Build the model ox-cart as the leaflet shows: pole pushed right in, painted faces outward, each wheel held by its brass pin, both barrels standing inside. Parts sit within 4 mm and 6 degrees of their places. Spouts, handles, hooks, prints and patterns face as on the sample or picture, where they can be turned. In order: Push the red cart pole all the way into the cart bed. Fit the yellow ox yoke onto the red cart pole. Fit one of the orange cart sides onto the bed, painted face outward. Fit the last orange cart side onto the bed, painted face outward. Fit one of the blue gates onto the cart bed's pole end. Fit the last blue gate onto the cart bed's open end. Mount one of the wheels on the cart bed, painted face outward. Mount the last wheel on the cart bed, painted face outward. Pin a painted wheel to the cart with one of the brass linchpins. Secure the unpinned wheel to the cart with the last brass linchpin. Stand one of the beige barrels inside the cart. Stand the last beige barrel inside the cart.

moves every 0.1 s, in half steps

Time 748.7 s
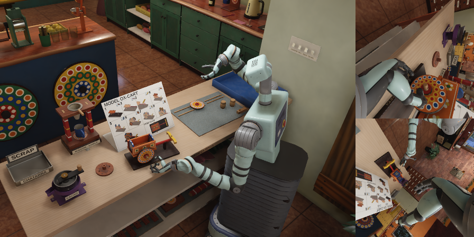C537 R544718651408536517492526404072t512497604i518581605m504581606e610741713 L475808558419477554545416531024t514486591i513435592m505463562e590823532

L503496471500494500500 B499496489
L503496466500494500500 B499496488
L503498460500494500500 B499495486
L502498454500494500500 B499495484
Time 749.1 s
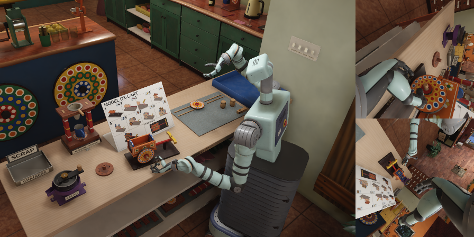C537 R548718656409536521488526404072t512497604i518581605m504581606e616741716 L475808558419477554544416531024t514486591i513435592m505463562e590823533

L502496452500492500500 B499494483
L502496449500492500500 B499493481
L503496444500492500500 B499493480
L502496442499492502500e506492468 B499493479
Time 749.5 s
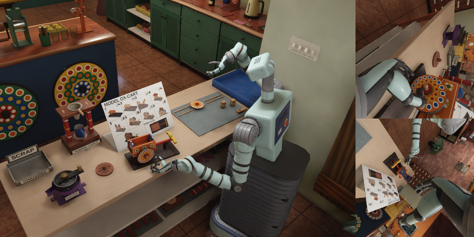C537 R555718664410536526483525405072t512497604i518581605m504581606e625741719 L475808558419477554544416531024t514486591i513435592m505463562e591822533

L502498439500490500500e507492467 B499493478
L502498436500490500500e508492472 B499493478
L503496434500490500500e508494475 B498492477
L503496434500490500500e509492474 B498492477
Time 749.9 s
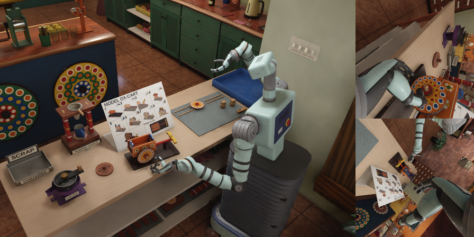C537 R562718672412536532476526406072t512497604i518581605m504581606e637741722 L475808558419477554544416531024t514486591i513435592m505463562e591820531

L504496437500490500500e508492475 B499492477
L502498436500490500500e509490477 B499492477
L502498436500490500500e509490477 B498492477
L502496439500490500500e509490477 B498493478
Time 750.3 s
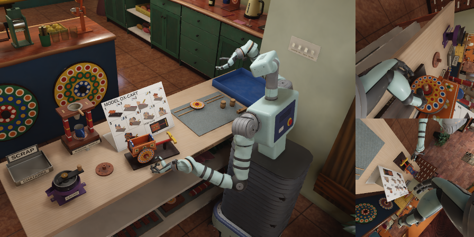C537 R571718679415536538469525408072t512497604i518581605m504581606e649741724 L475808558418477553544416531024t514486591i513435592m505463562e592818531

L502496439500490500500 B499493479
L502498442502492501500 B499493479
L501498446500492500500 B499493480
L503496450499492502500 B499494482
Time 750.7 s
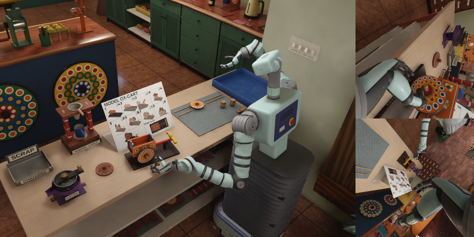C537 R579718686417536544464526410072t512497604i518581605m504581606e660741725 L475808558419477553544416531024t514486591i513435592m505463562e592815531

L502496454499492502500 B499495484
L502498457500494500500 B499495485
L501498462501494498500 B499495487
L500496469500494500500 B499496489
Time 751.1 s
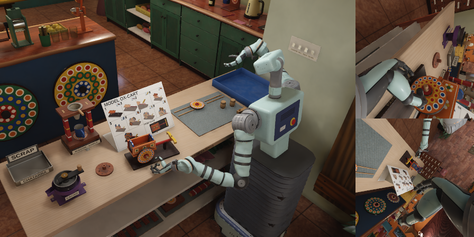C537 R585718690419536547460526412072t512497604i518581605m504581606e668741726 L476808557418477553544416531024t514486591i513435592m505463562e593813531

L502496473 B500497490
L503498479500498500500 B500497492
L502498486 B500498495
L502496491502498501500 B500499497
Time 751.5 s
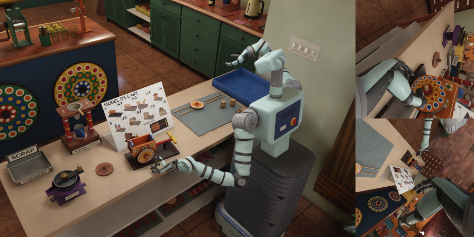C537 R588718692420536549458525413072t512497604i518581605m504581606e672741726 L476808558419477554544416531024t514486591i513435592m505463562e593812531

L501498496
hold
hold
hold
L504494498
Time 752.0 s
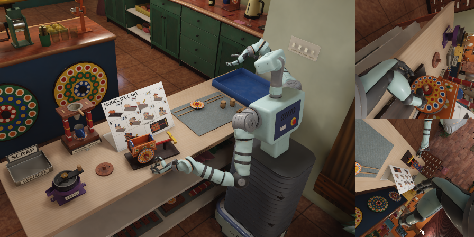C537 R588718692421536549458526413072t512497604i518581605m504581606e673741726 L475808558419477553544416531024t514486591i513435592m505463562e593812531

L513484498497504503500t499501500i500499500e508498497
L523472501496510507500e518492489
L537454516493518515500e523480470
L548440533489526519500e525468455
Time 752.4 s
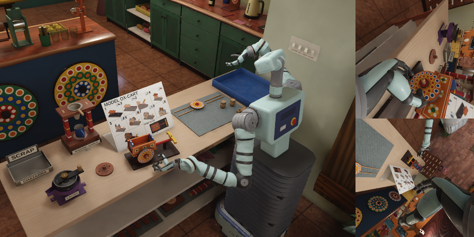C537 R588718692421536549458526413072t512497604i518581605m504581606e673741726 L480803559424474560551420530025t513486591i513435592m505463562e597810528

L551438548487528518500
L549442560486530520500
L545448567487530521500
L542452570489530519500
